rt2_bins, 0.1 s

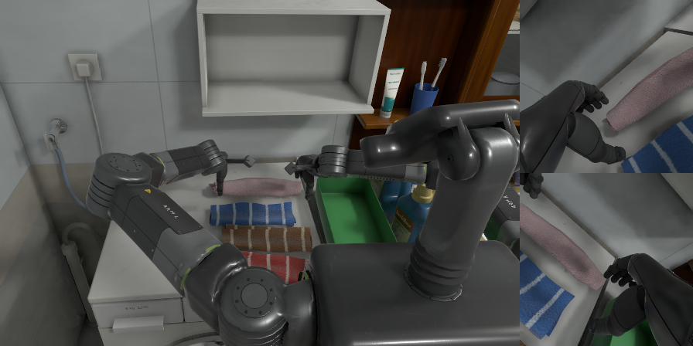R 601 47 102, 19 3 -98, 97 17 19, 70, tips 15 4 124, 21 89 126, 4 90 125, -13 90 121, -27 91 109. L 645 288 88, 19 -2 -98, -98 7 -19, 75, tips 15 -2 125, 21 -91 126, 4 -92 126, -13 -92 122, -27 -94 107. Base. Camera -301 249 786, 81 -7 -58, -6 -100 3

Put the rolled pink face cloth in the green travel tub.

0 140 132 124 129 128 128 69 128 128 128 128 128 128 128 128 128 128 128 128 128 128 128 134 129 125 128 128 126 57 128 128 128 128 128 128 128 128 128 128 128 128 128 128 128 128 128 128
